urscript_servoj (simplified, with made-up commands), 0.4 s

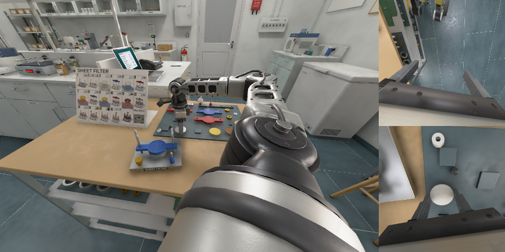R joints 97 90 -103 97 -91 83 -30, 358 -503 832, 0 0 -100, 60 -80 0, 54. L joints 136 40 -99 82 123 -115 47, 406 224 1171, 0 0 -100, 0 100 0, 110. Torso joints 323. Base. Head -62 36. Camera 81 -77 1212, 38 -71 -59, -88 -47 0
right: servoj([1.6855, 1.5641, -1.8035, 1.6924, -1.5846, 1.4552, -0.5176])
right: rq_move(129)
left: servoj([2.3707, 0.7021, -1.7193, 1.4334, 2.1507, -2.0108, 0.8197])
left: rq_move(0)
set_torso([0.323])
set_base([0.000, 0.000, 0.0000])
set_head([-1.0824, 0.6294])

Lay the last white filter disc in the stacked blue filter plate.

right: servoj([1.7102, 1.5386, -1.7320, 1.8649, -1.5745, 1.5474, -0.2925])
right: rq_move(152)
set_base([0.000, 0.000, 0.0002])
